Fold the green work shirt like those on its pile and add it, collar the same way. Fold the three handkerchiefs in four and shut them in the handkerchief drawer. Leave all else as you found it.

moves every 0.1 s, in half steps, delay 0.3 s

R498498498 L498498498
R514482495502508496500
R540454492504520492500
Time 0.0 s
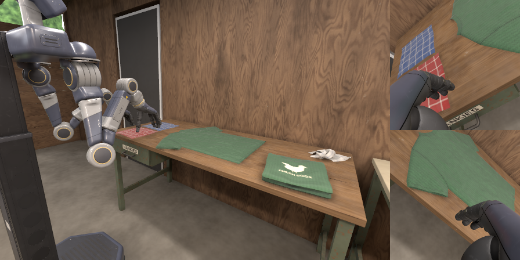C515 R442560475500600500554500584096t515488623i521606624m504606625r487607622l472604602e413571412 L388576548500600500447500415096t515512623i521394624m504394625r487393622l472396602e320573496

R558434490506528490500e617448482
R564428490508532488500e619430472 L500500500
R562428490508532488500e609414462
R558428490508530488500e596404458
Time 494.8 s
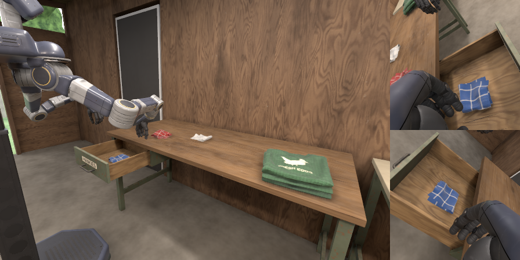C515 R427582512501600500424500565045t515517624i521577626m504577626r487577622l472579610e436533422 L323578574501600500408501539021t515471624i521435626m504435625r487435621l473432609e254555535

B539460502
B542456502
L498500500 B543455501
B542456502
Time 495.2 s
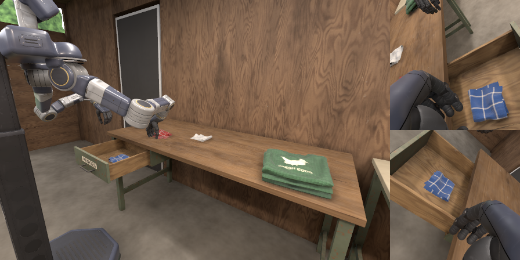C515 R448583514500600500424500565045t515517624i521577626m504577626r487577622l472579610e456533425 L344578576500600500408500539021t515471624i521435626m504435625r487435621l473432609e274555537

B539459502
B535463502
B530470501
B522477501
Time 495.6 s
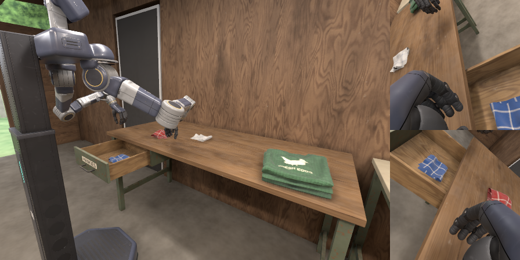C515 R477583518500600500423500564045t515517624i521577626m504577626r487577622l472579610e483533428 L373578579500600500408500538021t515471624i521435626m504435625r487435621l473432609e300555539

B513486500
B506495500
B507499500
B515498500
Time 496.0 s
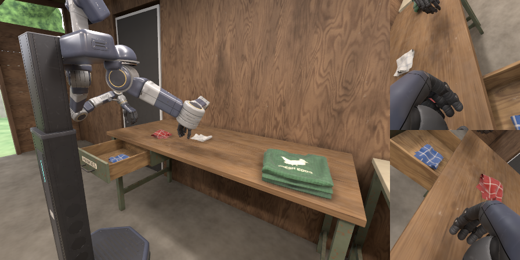C515 R490583519500600500423500564045t515517624i521577626m504577626r487577622l472579610e498533429 L385578580500600500407500538021t515471624i521435626m504435625r487435621l473432609e314555540

B527496500
B538495500
L510502504 B545493500
B549492499
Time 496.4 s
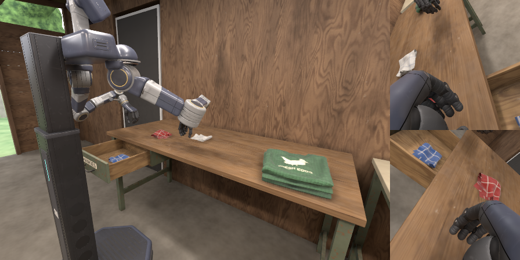C515 R492582523501600501423500564045t515517624i521577626m504577626r487577622l472579610e503533434 L387578584501600500407501538021t515471624i521435626m504435625r487435621l473432609e319554545

B551492499
B551493500
B548493500
B543493500
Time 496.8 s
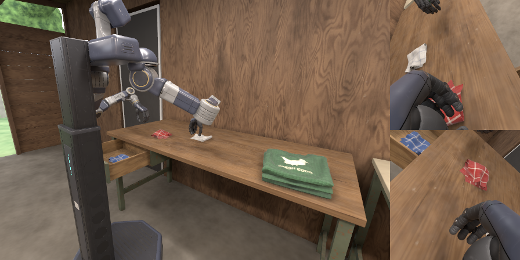C515 R509583538500600500423500564045t515517624i521577626m504577626r487577622l472579610e518533449 L405578600500600500408500538021t515471624i521435626m504435625r487435621l473432609e335554560

B536494500
B527496500
B516498500
hold
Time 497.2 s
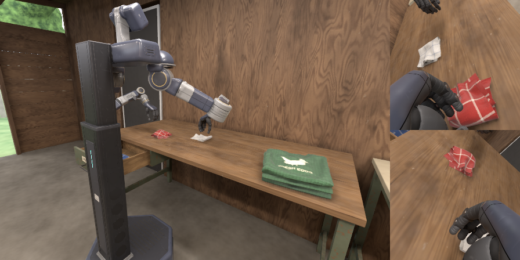C515 R524583552500600500423500564045t515517624i521577626m504577626r487577622l472579610e533533462 L419578613500600500408500538021t515471624i521435626m504435625r487435621l473432609e349555573

hold
hold
hold
hold
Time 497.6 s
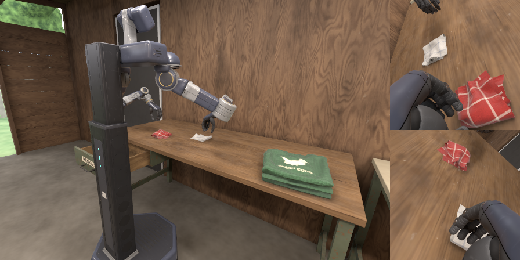C515 R526583554500600500423500564045t515517624i521577626m504577626r487577622l472579610e535533464 L422578616500600500408500538021t515471624i521435626m504435625r487435621l473432609e352555575

hold
hold
hold
hold
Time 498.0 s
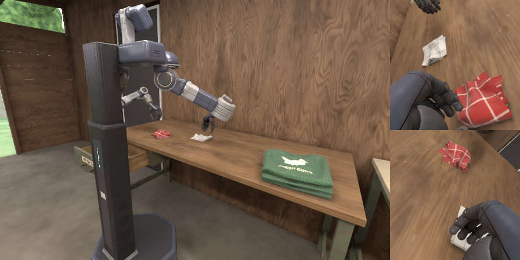C515 R526583555500600500423500564045t515517624i521577626m504577626r487577622l472579610e535533465 L422578616500600500408500538021t515471624i521435626m504435625r487435621l473432609e352554576

hold
R501508518 L502510498500506500500t500503500i500497500m500497500r500497501l500498500
R503516538i500499500m500499500 L506520498500510500500t500505500i500495500m500495500r500495501l500496500
R500518546500498500500 L506522498500512500500l500496500
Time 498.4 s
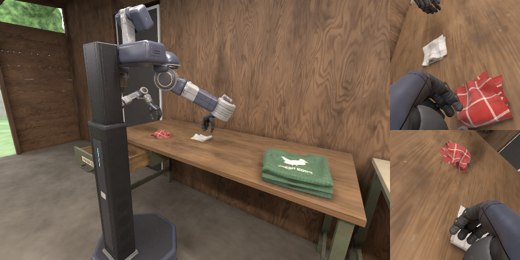C515 R526583554500600500423500564045t515517624i521577626m504577626r487577622l472579610e535533465 L422578616500600500408500538021t515471624i521435626m504435625r487435621l473432609e352555576

R500518544r500499500 L504522498500512500500t500504500i500496500m500496500r500496500l500496500
R500518542 L504522496500512500500t500504500i500496500m500497500r500496500l500496500
R500518542l500499500 L504520496500512500500t500504500i500496500m500496500r500496500l500496500
R500518544 L504520496500512500500t500504500i500496500m500496500r500496500l500496500
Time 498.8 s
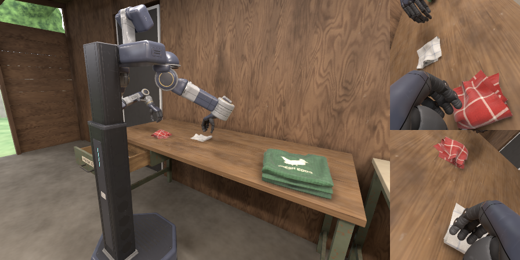C515 R527587564500600500423500563044t515517624i521576626m504576625r487577622l472579610e535534474 L423583616500600499411500546032t515476624i521430626m504430625r487430622l473428609e354555577

R502518544502498500500 L506520498502512500500t500504500i500497500m500496500r500496500l500496500
R502518544e492492552 L506522498502512500500t500504500i500496500m500496500r500496500l500496500
R502516542t500501500i500499500m500499500 L506522496500512500500t500504500i500496500m500497500r500497500l500497500
R502516542 L506520496500512498500t500504500i500496500m500496500r500496500l500496500
